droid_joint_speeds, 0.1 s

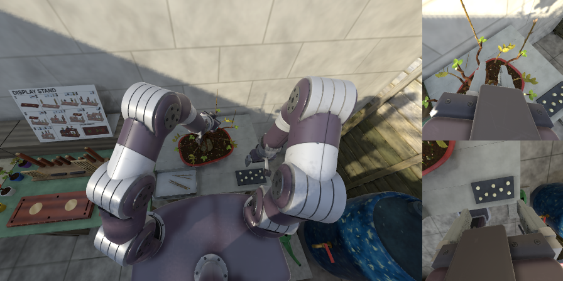R joints 21 1 47 121 -6 3 -15, 303 -283 209, 12 -5 -99, -1 -100 5, 94. L joints -33 30 16 106 3 -22 -20, 520 -107 305, 65 -40 -65, -68 -70 -24, 28. Torso joints 809. Base. Camera 11 -12 892, 55 -8 -83, -15 -99 0

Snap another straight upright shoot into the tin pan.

[0.00, 0.00, 0.00, 0.01, 0.00, 0.00, 0.00, 0.00, -0.29, 0.38, 0.22, -0.18, -0.04, -0.71, 0.81, 0.70, -0.001, 0.000, 0.000, 0.00]
